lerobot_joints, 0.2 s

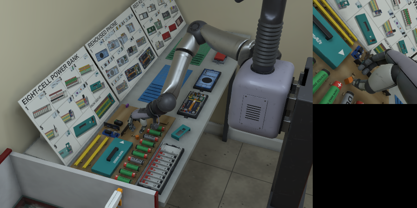R joints 96 26 52 114 29 66 -64, 482 -12 51, 13 0 -99, 99 -2 13, 18, tips 12 24 105, 20 55 105, 5 55 105, -9 34 55. Torso joints 828. Base. Camera -64 1010 1065, 33 -72 -61, -92 -40 -1
{"j1.pos": 95.5, "j2.pos": 25.9, "j3.pos": 51.9, "j4.pos": 113.7, "j5.pos": 28.9, "j6.pos": 66.3, "j7.pos": -63.6, "grip.pos": 23, "thumb_x.pos": 12.4, "thumb_y.pos": 23.8, "thumb_z.pos": 104.8, "index_x.pos": 19.8, "index_y.pos": 54.7, "index_z.pos": 104.9, "middle_x.pos": 5.3, "middle_y.pos": 55.0, "middle_z.pos": 105.2, "ring_x.pos": -8.6, "ring_y.pos": 33.7, "ring_z.pos": 55.1, "t1.pos": 827.5, "forward.pos": 0.0, "left.pos": 0.0, "turn_left.pos": 0.0}

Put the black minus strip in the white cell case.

{"j1.pos": 99.0, "j2.pos": 32.0, "j3.pos": 48.5, "j4.pos": 105.7, "j5.pos": 33.7, "j6.pos": 51.9, "j7.pos": -73.8, "grip.pos": 23, "thumb_x.pos": 12.1, "thumb_y.pos": 23.1, "thumb_z.pos": 104.1, "index_x.pos": 19.8, "index_y.pos": 54.7, "index_z.pos": 104.9, "middle_x.pos": 5.2, "middle_y.pos": 55.0, "middle_z.pos": 105.2, "ring_x.pos": -8.6, "ring_y.pos": 33.7, "ring_z.pos": 55.2, "t1.pos": 827.1, "forward.pos": 0.0, "left.pos": 0.0, "turn_left.pos": 0.0}
